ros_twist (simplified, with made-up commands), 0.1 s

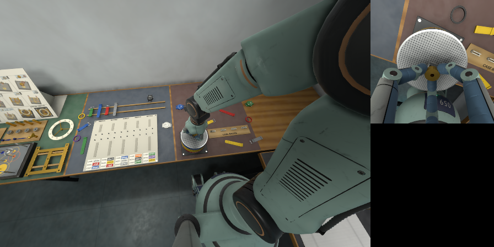R 267 131 934, 0 1 -100, -10 -99 -1, 20, tips 0 -18 146, 15 9 146, -16 9 146. Base. Head -6 63. Camera 35 204 1510, 45 -5 -89, -11 -99 0

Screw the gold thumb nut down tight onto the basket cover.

twist: {linear: {x: -0.001, y: -0.001, z: 0.005}, angular: {x: -0.03, y: 0.01, z: -2.03}}
gripper: {position: 0.006}
thumb: {thumb_x: 0.000, thumb_y: -0.049, thumb_z: 0.020}
index: {index_x: 0.061, index_y: 0.040, index_z: 0.040}
middle: {middle_x: -0.070, middle_y: 0.040, middle_z: 0.040}
cmd_vel: {linear: {x: 0.000, y: 0.000}, angular: {z: 0.00}}
head: {pan: 0.00, tilt: 0.00}
